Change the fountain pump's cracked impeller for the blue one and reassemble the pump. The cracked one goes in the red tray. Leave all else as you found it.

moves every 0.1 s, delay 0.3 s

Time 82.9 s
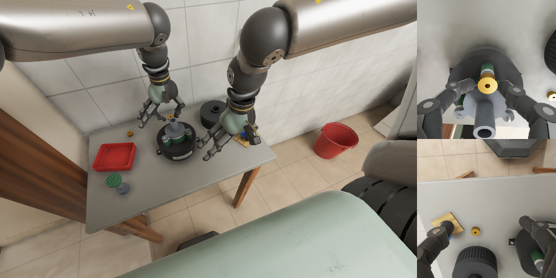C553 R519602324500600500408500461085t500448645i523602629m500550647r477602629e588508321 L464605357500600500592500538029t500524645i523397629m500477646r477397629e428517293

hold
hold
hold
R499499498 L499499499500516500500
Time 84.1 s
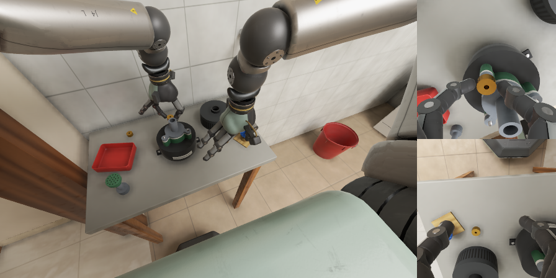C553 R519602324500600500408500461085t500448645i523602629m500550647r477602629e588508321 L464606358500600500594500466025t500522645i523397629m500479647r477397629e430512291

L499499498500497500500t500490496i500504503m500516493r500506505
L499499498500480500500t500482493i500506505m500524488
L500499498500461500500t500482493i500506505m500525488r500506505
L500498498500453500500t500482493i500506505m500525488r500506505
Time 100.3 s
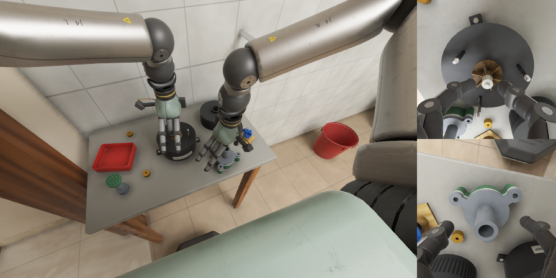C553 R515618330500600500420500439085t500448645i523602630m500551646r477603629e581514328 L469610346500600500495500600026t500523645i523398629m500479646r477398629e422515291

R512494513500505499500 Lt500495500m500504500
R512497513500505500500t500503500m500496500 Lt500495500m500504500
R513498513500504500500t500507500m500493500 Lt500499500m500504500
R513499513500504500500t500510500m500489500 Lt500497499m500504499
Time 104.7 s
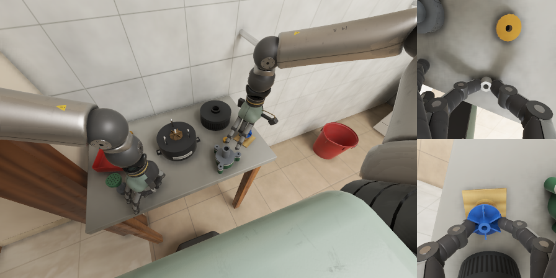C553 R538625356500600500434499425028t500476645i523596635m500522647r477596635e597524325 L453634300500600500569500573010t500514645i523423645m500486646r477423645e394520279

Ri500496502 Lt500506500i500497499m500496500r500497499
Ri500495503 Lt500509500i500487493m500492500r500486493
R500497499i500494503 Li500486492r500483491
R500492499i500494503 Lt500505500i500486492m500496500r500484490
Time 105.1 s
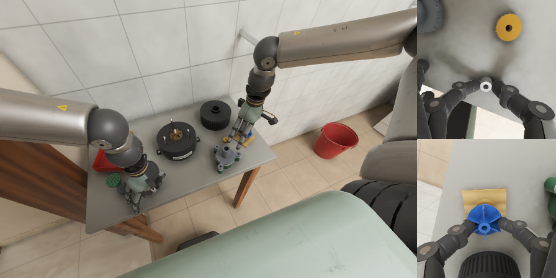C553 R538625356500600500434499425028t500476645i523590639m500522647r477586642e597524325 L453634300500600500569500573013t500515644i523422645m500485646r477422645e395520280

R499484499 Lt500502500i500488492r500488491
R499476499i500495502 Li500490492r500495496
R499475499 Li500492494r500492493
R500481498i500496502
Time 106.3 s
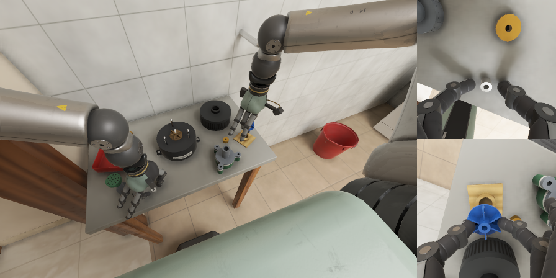C553 R538614356500600500434499425028t500476645i523578645m500522647r477584643e599520322 L453634300500600500568500573027t500523645i523398629m500478646r477400631e395520279

R493473491500515500500 L500469501500504500500t500512500m500488500
R491466489500515500500 L501461506500506500500
R490464488500515500500e494479492 L504459511500507500500
R492469489500515500500e493477491 L506461518500507500500e510477491
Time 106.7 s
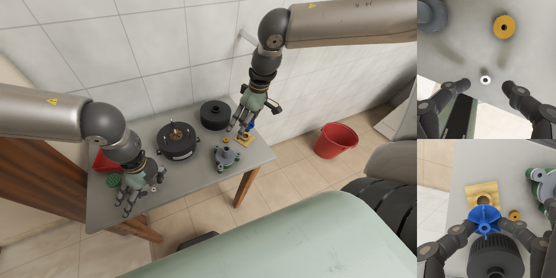C553 R537609355499600500423500436028t500476645i523578645m500522647r477584643e599518321 L453628300500600500569500572043t500531645i523397629m500470646r477397629e394517278

R495479493500515500500e495485494 L508465524500507500500e514480496
R497488496499512500500 L510469530500507500500e518485502
L512474535500507500500e522489507
L514479540500507500500e527493512
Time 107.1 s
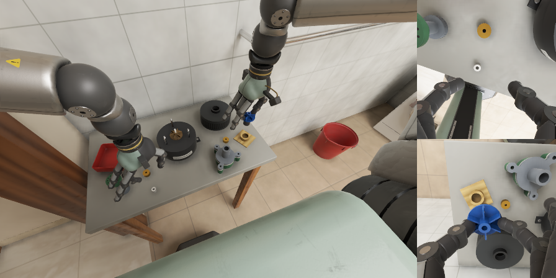C553 R533595351499600500411499455028t500476645i523578645m500522647r477584643e598510318 L455611307500600500576500564056t500538645i523397629m500464646r477397629e396507273

L515485543500507500500e531497516
L515491545500508499500e535501519
L515498545500507499500
L514506540501507500500
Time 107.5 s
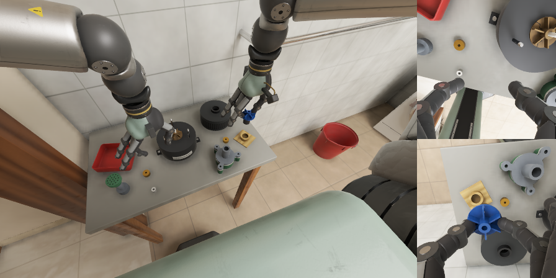C553 R533594350499600499408499462028t500476645i523578645m500522647r477584643e597509317 L461601322500600499583501556056t500538645i523397629m500464646r477397629e405501275

L511513533501507500500
L507516523501507500500
L503515511501507500500
L501511504501506500500
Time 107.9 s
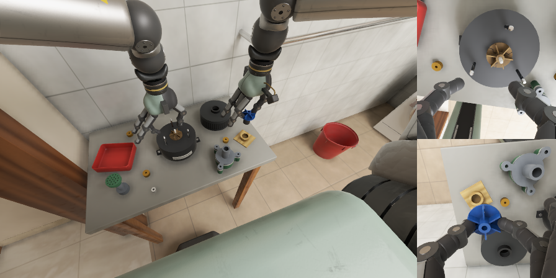C553 R533594350499600499408499462028t500476645i523578645m500522647r477584643e597509317 L467601341500600499589501546056t500538645i523397629m500464646r477397629e420503283

hold
hold
hold
L499505498501505500500
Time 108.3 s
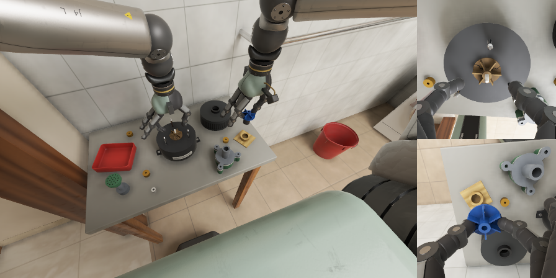C553 R533594350499600499408499462028t500476645i523578645m500522647r477584643e597509317 L469607346500600499593501538056t500538645i523397629m500464646r477397629e426507288

L499511498501510499500
L499517498500509499500
L499519498500506500500t500498500m500501500
L500514498t500495500m500505500
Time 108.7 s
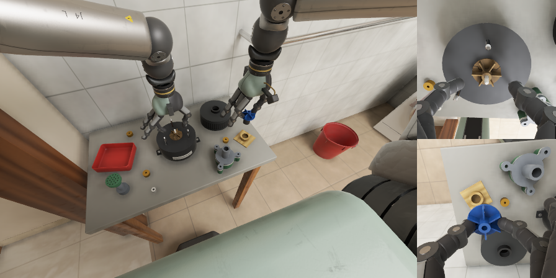C553 R533594350499600499408499462028t500476645i523578645m500522647r477584643e597509317 L469609346500600500594500533056t500538645i523397629m500464646r477397629e426508288

L500507498500501500500
Lt500495500
Lt500495500m500504500
Lt500495500m500504500
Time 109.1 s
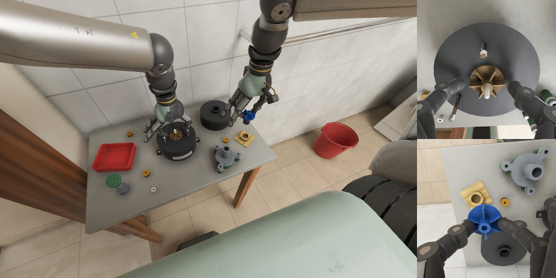C553 R533594350499600499408499462028t500476645i523578645m500522647r477584643e597509317 L469615346500600500597500526052t500536645i523397629m500466646r477397629e426511289

Lt500495500m500504500
Lt500501500m500500501
Lt500494499i500502502m500509498r500502502
Lt500486496i500506505m500520494r500506505
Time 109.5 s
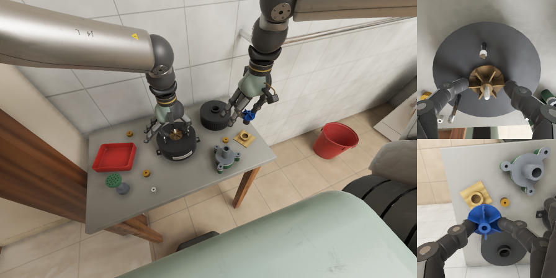C553 R533594350499600499408499462028t500476645i523578645m500522647r477584643e597509317 L469616346500600500597500525044t500531645i523397629m500470646r477397629e426512290

Lt500480494m500528490r500506505
Lt500501501i500498499m500497502r500499499
Lt500504502m500492504
Lt500501503m500494505
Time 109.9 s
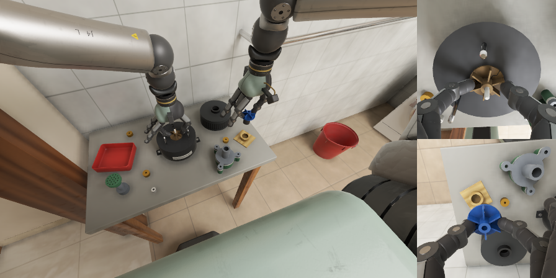C553 R533594350499600499408499462028t500476645i523578645m500522647r477584643e597509317 L469616346500600500597500525024t500524643i523400632m500482643r477400632e426512290

Lm500501502
hold
Lt500495500m500505500
Lt500499500m500505500
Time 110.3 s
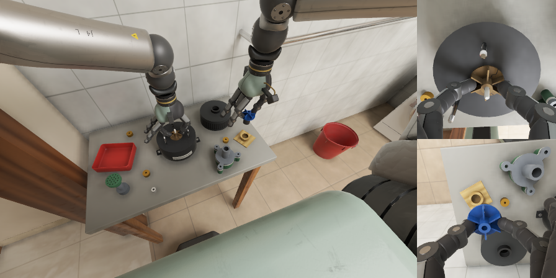C553 R533594350499600499408499462028t500476645i523578645m500522647r477584643e597509317 L469616346500600500597500525026t500523645i523398630m500479646r477398630e426512290

Lm500505500
L499499499m500505500
L499500499m500505500
Lm500506500
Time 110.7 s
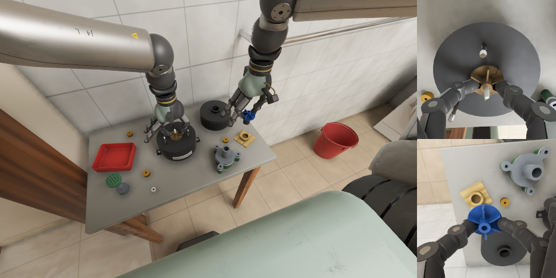C553 R533594350499600499408499462028t500476645i523578645m500522647r477584643e597509317 L469615346500600500597500525020t500521645i523398629m500483647r477398630e426511290

L500501499
Lm500507499
Lm500507499
Lm500508499
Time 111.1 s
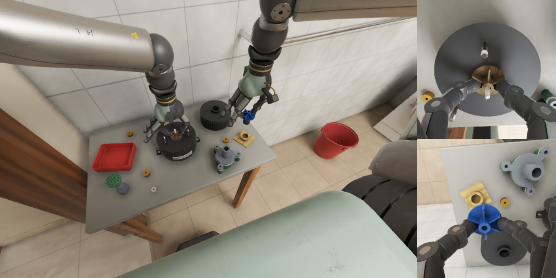C553 R533594350499600499408499462028t500476645i523578645m500522647r477584643e597509317 L469615346500600500597500525019t500522646i523398629m500485647r477398630e426511290

hold
Lm500508499
Lm500509498
L501501499
L501496499t500493498i500501501m500511495
L501488500t500487495i500505505m500521490r500505504
L500475500t500481492i500506505m500529483r500506505
L500464499t500482492i500506505m500530483r500506505
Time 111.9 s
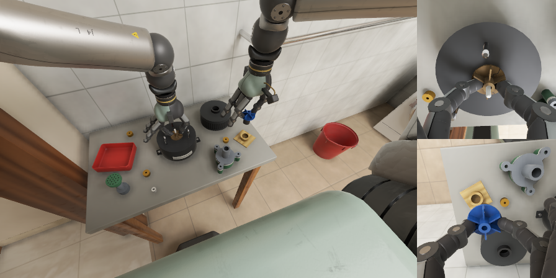C553 R533594350499600499408499462028t500476645i523578645m500522647r477584643e597509317 L468615346500600499597501526017t500522646i523398629m500488648r477398630e426511290

L501461499i500506505m500529484r500506505
L501465499i500506505r500507505
L500475499t500484494i500507505m500527486r500507505
L499484499m500526486r500507504
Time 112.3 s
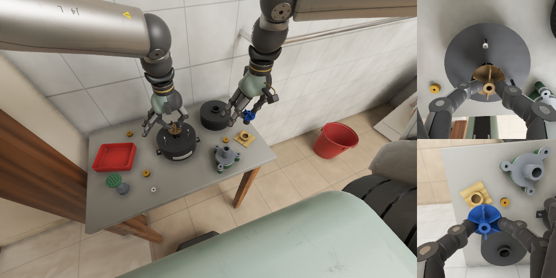C553 R533594350499600499408499462028t500476645i523578645m500522647r477584643e597509317 L469604346500600500597500525011t500519644i523403634m500490647r477404634e426506287

L499492499t500483493m500527485r500507504
Li500503502r500507504
Li500504502r500507504
Lr500507504
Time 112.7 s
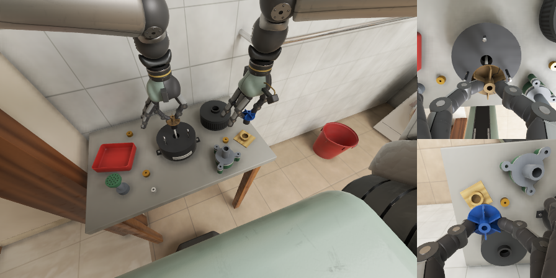C553 R533594350499600499408499462028t500476645i523578645m500522647r477584643e597509317 L469595346500600500597500525011t500519644i523411640m500491647r477412640e427501284

hold
Li500504502
L499499498
Li500504502
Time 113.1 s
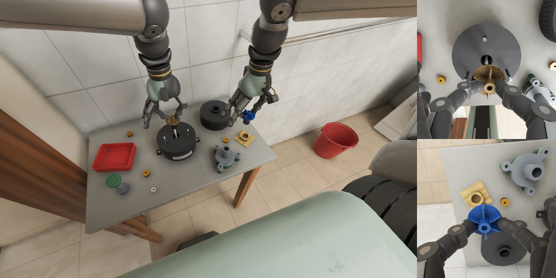C553 R533594350499600499408499462028t500476645i523578645m500522647r477584643e597509317 L469595346500600500597500525010t500519644i523415642m500491647r477419644e428501283

hold
Li500503501
hold
Li500503501
L496498498501503500500
L493496497501507499500
L483497494500508499500
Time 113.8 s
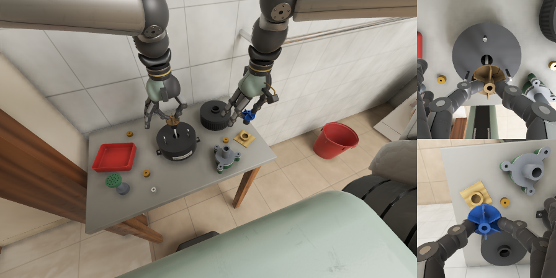C553 R533594350499600499408499462028t500476645i523578645m500522647r477584643e597509317 L469595346500600499597500525010t500519644i523421645m500491647r477421645e427501283

L471500492500508499500
L462506489500509499500
L457510488500509499500
L454513487500509499500
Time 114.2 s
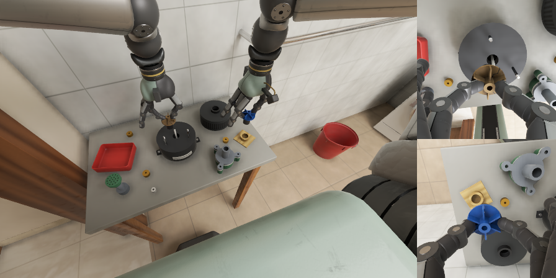C553 R533594350499600499408499462028t500476645i523578645m500522647r477584643e596509317 L463594345501600500599499516010t500519644i523422645m500491647r477421645e424499282

L454514487500509499500
L455515487500508499500e466513491
L456516488500508500500e463521493
L454517488500509500500e462524492
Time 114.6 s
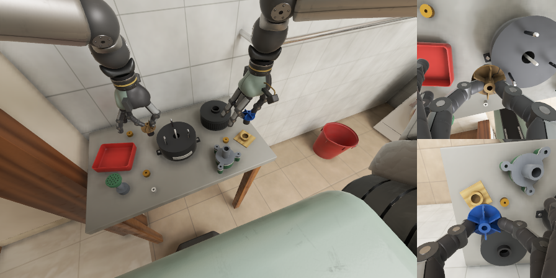C553 R533594350499600499408499462028t500476645i523578645m500522647r477584643e597509317 L445599340502600500600498503010t500519644i523422645m500491647r477421645e411499276

L454517487500509499500e467520489
L458516488500508499500e475514488
L462514489500508500500e477516490
L471510492500509500500e482515493
